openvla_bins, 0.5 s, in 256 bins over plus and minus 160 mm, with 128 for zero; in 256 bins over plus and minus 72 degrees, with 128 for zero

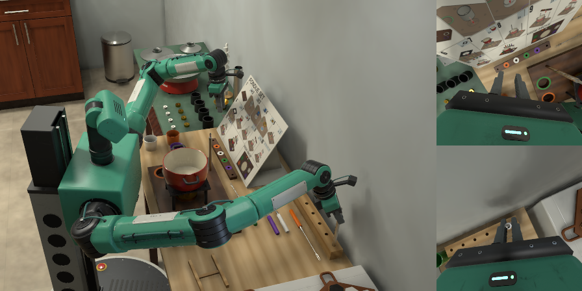R 389 232 1651, 47 71 52, 2 58 -81, 11. L 12 -155 2092, 11 83 54, -30 55 -78, 26. Base. Camera 1309, 2 -81 -58

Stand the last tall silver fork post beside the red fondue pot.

122 94 108 128 127 127 0 128 128 128 128 128 128 60 128 128 128
